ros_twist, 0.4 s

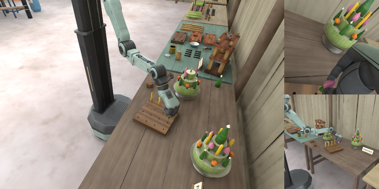R 715 -326 121, 0 -1 -100, 87 -49 1, 6, tips 20 38 149, 21 72 150, 8 53 82, -13 48 73. Base. Camera 864 -994 847, -34 67 -66, 88 47 2

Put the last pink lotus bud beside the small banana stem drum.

twist: {linear: {x: 0.019, y: 0.160, z: 0.221}, angular: {x: 0.01, y: 0.01, z: 0.71}}
gripper: {position: 0.000}
thumb: {thumb_x: 0.000, thumb_y: 0.000, thumb_z: 0.000}
index: {index_x: 0.000, index_y: 0.000, index_z: 0.000}
middle: {middle_x: 0.000, middle_y: 0.000, middle_z: -0.009}
ring: {ring_x: -0.003, ring_y: 0.005, ring_z: -0.006}
cmd_vel: {linear: {x: 0.000, y: 0.000}, angular: {z: 0.000}}
